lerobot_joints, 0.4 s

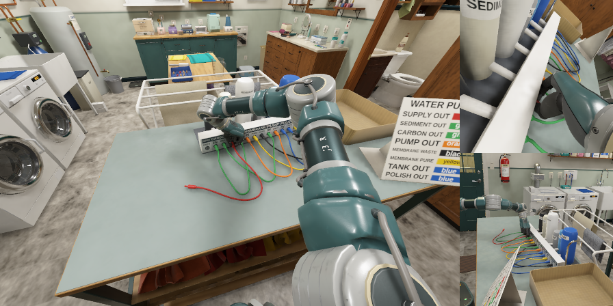R joints 105 47 -124 77 -102 92 -42, 580 -402 900, 8 2 -100, -31 -95 -4, 7, tips 12 36 123, 19 58 125, 6 58 124, -10 43 56, -22 41 51. Torso joints 654. Base. Head -36 43. Camera 119 -53 1381, 59 -43 -68, -59 -81 0
{"j1.pos": 104.5, "j2.pos": 47.5, "j3.pos": -124.1, "j4.pos": 77.1, "j5.pos": -101.8, "j6.pos": 92.2, "j7.pos": -41.8, "grip.pos": 7, "thumb_x.pos": 12.5, "thumb_y.pos": 36.1, "thumb_z.pos": 123.4, "index_x.pos": 19.1, "index_y.pos": 57.9, "index_z.pos": 124.9, "middle_x.pos": 5.8, "middle_y.pos": 57.8, "middle_z.pos": 124.5, "ring_x.pos": -10.0, "ring_y.pos": 43.1, "ring_z.pos": 55.7, "little_x.pos": -21.6, "little_y.pos": 41.4, "little_z.pos": 51.1, "t1.pos": 653.8, "forward.pos": 0.0, "left.pos": 0.0, "turn_left.pos": 0.0, "pan.pos": -35.9, "tilt.pos": 42.9}

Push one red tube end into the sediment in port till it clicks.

{"j1.pos": 104.5, "j2.pos": 47.3, "j3.pos": -124.2, "j4.pos": 77.7, "j5.pos": -101.7, "j6.pos": 93.1, "j7.pos": -39.7, "grip.pos": 13, "thumb_x.pos": 11.6, "thumb_y.pos": 33.0, "thumb_z.pos": 123.7, "index_x.pos": 16.3, "index_y.pos": 60.4, "index_z.pos": 125.0, "middle_x.pos": 4.8, "middle_y.pos": 60.4, "middle_z.pos": 124.7, "ring_x.pos": -10.2, "ring_y.pos": 43.4, "ring_z.pos": 55.4, "little_x.pos": -21.2, "little_y.pos": 41.4, "little_z.pos": 51.2, "t1.pos": 653.7, "forward.pos": 0.1, "left.pos": 0.0, "turn_left.pos": 0.0, "pan.pos": -35.9, "tilt.pos": 42.9}
